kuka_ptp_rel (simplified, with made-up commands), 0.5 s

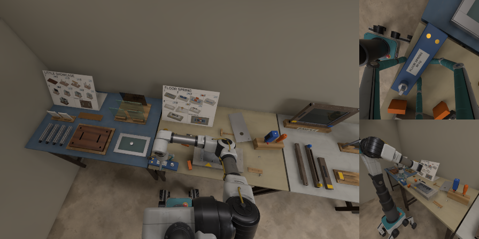R joints 56 13 -83 97 -124 92 -86, 357 102 28, 0 0 -100, 97 -22 0, 70, tips 0 -47 200, 31 21 200, -34 20 200. Torso joints 431. Base. Camera 50 -5 1159, 50 -1 -87, -1 -100 0

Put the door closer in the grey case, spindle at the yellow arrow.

PTP_REL {A1 0.00, A2 0.00, A3 -0.02, A4 0.05, A5 -0.01, A6 0.01, A7 0.04}
GRIP(26.6)
SET_thumb({thumb_x 0.0, thumb_y 53.5, thumb_z -17.5})
SET_index({index_x -45.0, index_y -37.7, index_z -21.9})
SET_middle({middle_x 46.4, middle_y -38.9, middle_z -21.3})
